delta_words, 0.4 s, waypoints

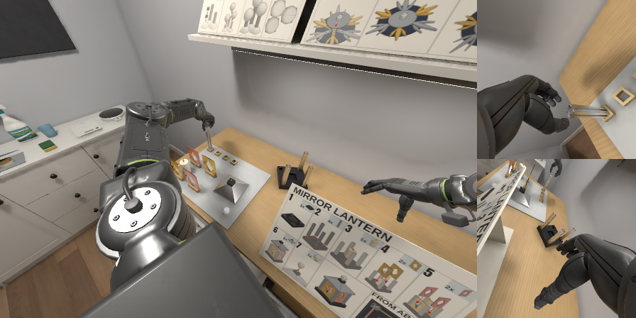R 413 412 242, 0 100 0, -45 0 89, 81, tips 13 -10 103, 18 89 104, 3 90 105, -11 90 102, -24 88 86. L -172 482 753, -27 94 21, -61 0 -79, 31, tips 12 -18 104, 18 -61 105, 3 -61 105, -11 -62 102, -24 -63 92. Base. Head 52 44. Camera 654, 0 69 72, 100 0 0

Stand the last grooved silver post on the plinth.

Rt500500500 L down 32 near 1 open 1t500500500i500501500m500500500r500500500l500500500 B500500500
